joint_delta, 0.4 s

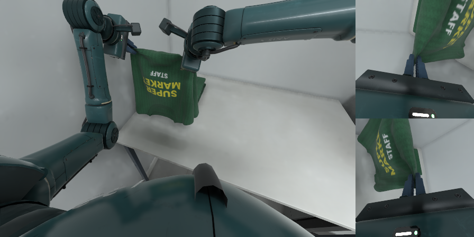R joints 115 13 -106 97 -121 58 10, 563 64 1152, 76 27 -59, 63 -11 77, 7. L joints 50 10 2 105 14 -104 85, 600 273 1154, 77 -6 -63, -62 12 -77, 7. Torso joints 427. Base. Head 10 48. Camera 107 14 1353, 66 12 -74, 17 -98 0

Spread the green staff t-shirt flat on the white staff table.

R478497498440521468448499 L529492484424487537495499
